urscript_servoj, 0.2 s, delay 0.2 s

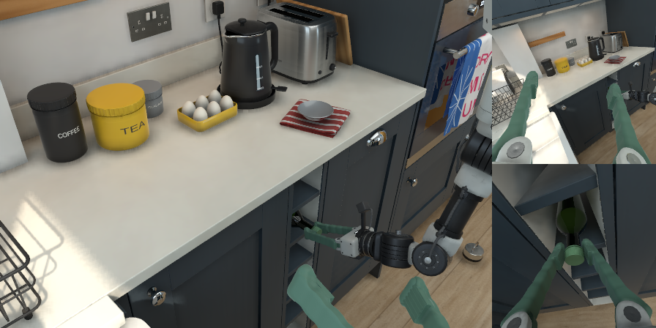R joints 5 23 -46 55 67 -14 -107, 324 -550 37, 70 -62 -34, -70 -69 -17, 29. L joints 19 47 -5 141 -42 6 -143, 390 107 584, 32 -94 -7, -87 -27 -42, 124. Torso joints 540. Camera 494 404 943, 1 -82 -58, -100 -1 -1
servoj([0.0910, 0.4049, -0.7967, 0.9660, 1.1733, -0.2434, -1.8607]) # right
rq_move(195) # right
servoj([0.3255, 0.8186, -0.0916, 2.4645, -0.7340, 0.1007, -2.5031]) # left
rq_move(0) # left
set_torso([0.540])

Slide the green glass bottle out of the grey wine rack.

servoj([-0.0101, 0.3092, -0.7976, 1.0069, 1.2945, -0.1682, -1.9338]) # right
rq_move(223) # right
servoj([0.3223, 0.8199, -0.0890, 2.4661, -0.7328, 0.1019, -2.5032]) # left
